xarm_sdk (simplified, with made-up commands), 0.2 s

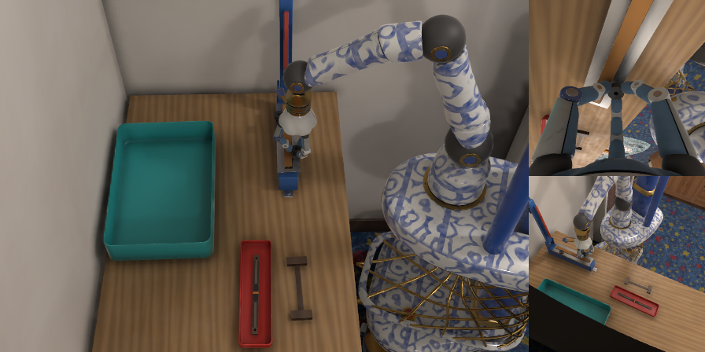R 465 72 89, 0 1 -100, -96 -27 0, 18, tips 0 -18 146, 13 8 146, -16 9 146. Camera 159 1132 1448, 21 -56 -80, -94 -33 -2
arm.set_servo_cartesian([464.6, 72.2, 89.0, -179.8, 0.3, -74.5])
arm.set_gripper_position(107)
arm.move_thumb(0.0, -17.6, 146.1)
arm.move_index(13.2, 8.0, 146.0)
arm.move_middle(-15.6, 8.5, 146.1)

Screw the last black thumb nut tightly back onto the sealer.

arm.set_servo_cartesian([465.3, 73.1, 89.8, -179.8, 0.3, -73.8])
arm.set_gripper_position(18)
arm.move_thumb(0.0, -8.6, 142.1)
arm.move_index(2.7, 1.0, 140.0)
arm.move_middle(-5.6, 0.5, 140.6)
